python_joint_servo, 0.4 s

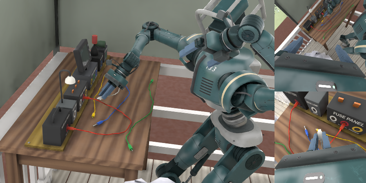R joints 96 65 -106 125 -131 49 57, 501 -206 913, 67 24 -71, 34 -94 0, 15. L joints 21 115 26 98 -26 88 -58, 307 297 1301, 38 -63 -67, -91 -13 -39, 110. Torso joints 330. Base. Camera 812 1298 1747, -27 -85 -46, -96 26 7
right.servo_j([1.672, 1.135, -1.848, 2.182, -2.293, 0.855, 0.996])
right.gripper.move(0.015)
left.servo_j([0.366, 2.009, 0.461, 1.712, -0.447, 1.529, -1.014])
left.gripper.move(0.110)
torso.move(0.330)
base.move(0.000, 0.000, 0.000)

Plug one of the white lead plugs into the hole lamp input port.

right.servo_j([1.601, 0.680, -1.765, 2.019, -2.439, 1.379, 1.625])
right.gripper.move(0.000)
left.servo_j([0.368, 2.006, 0.459, 1.715, -0.449, 1.529, -1.013])
